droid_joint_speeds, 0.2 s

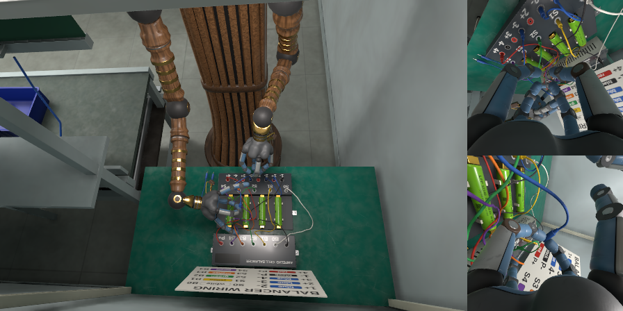R joints -9 15 7 67 72 -82 -62, 651 66 194, 5 95 -30, 58 21 79, 4, tips 0 -11 162, 115 0 177, -1 12 161, -118 1 175. L joints -16 -24 0 131 -1 -75 -70, 480 124 220, 51 -14 -85, -2 98 -18, 30, tips 0 25 178, 24 0 178, 0 -24 178, -24 0 178. Torso joints 623. Base. Camera 931 176 1466, -39 -11 -92, -4 99 -10

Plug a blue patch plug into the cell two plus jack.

[0.01, 0.20, -0.05, -0.21, 0.00, -0.42, 0.50, 1.00, 0.000, 0.000, 0.000, 0.000, 0.000, 0.000, 0.000, 0.000, 0.000, 0.000, 0.000, 0.000, -0.12, 0.03, 0.32, 0.02, 0.37, 0.25, -0.79, 0.83, 0.000, 0.000, 0.000, 0.000, 0.000, 0.000, 0.000, 0.000, 0.000, 0.000, 0.000, 0.000, 0.000, 0.000, 0.000, 0.00]
